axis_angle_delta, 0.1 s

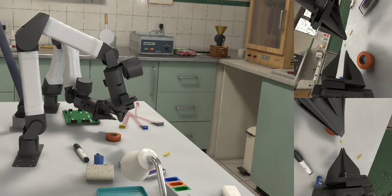R 352 -187 895, 29 11 -95, 88 36 31, 2. L 332 -137 889, 82 -55 -15, -25 -10 -96, 15. Camera 262 -1534 1277, 13 97 -22, 99 -12 6

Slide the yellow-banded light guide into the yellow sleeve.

right position: -0.2 0.5 0.2; rotation: 0.66 0.75 0.02 0.4; gripper: 0.0
left position: 0.0 0.0 0.0; gripper: 1.5
